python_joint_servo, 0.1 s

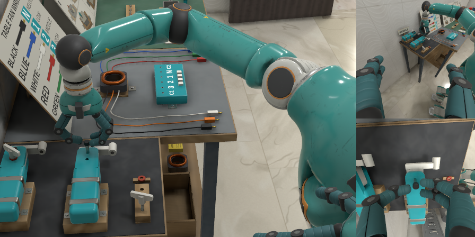R joints 53 93 -19 99 -85 98 46, 455 -456 99, -2 1 -100, -92 39 2, 15, tips 0 -17 129, 12 16 131, -12 15 131. L joints 71 55 21 144 -74 89 -69, 330 107 328, 32 -83 -46, -94 -34 -5, 126, tips 0 75 145, 12 -74 147, -12 -74 147. Torso joints 403. Base. Camera 726 516 907, -37 -71 -60, -89 46 0
right.servo_j([0.933, 1.624, -0.333, 1.720, -1.480, 1.716, 0.799])
right.gripper.move(0.015)
right.move_thumb(0.000, -0.017, 0.129)
right.move_index(0.012, 0.016, 0.131)
right.move_middle(-0.012, 0.015, 0.131)
left.servo_j([1.237, 0.964, 0.359, 2.513, -1.288, 1.559, -1.198])
left.gripper.move(0.126)
left.move_thumb(0.000, 0.075, 0.145)
left.move_index(0.012, -0.074, 0.147)
left.move_middle(-0.012, -0.074, 0.147)
torso.move(0.403)
base.move(0.000, 0.000, 0.000)

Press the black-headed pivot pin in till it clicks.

right.servo_j([0.876, 1.680, -0.295, 1.771, -1.443, 1.668, 0.817])
